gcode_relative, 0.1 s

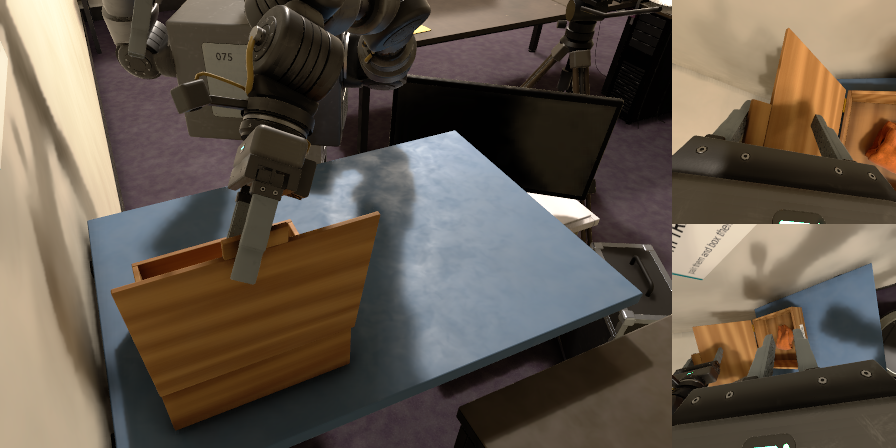R 480 -62 362, 58 -11 -81, -76 -45 -48, 26. L 810 156 301, 74 -15 -65, -65 -40 -65, 81. Base. Camera 1138 285 652, -75 -9 -66, -12 99 0

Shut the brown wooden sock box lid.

T2 G91 G1 X-14.3 Y-7.4 Z1.6 A0.1 B-0.1 C0.0 S74.2
